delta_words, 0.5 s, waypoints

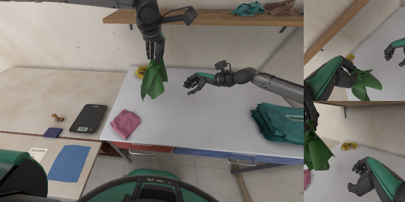R 185 362 388, -58 81 -5, -12 -2 99, 39, tips 15 20 124, 21 74 125, 4 75 125, -12 74 121, -27 76 109. L 25 220 404, 0 100 0, -23 0 -97, 0, tips 16 -46 121, 22 -60 126, 5 -59 125, -13 -52 121, -27 -54 109. Base. Head 6 46. Camera 1354, -1 76 65, 100 1 0

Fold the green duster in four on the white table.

R left 37 up 58 away 28 cw 7 tipleft 13 close 4t500501500i500498500m500499500r500499500l500499500 L open 1t502479490i498519492m500509496r500500500l500500500 B500500500
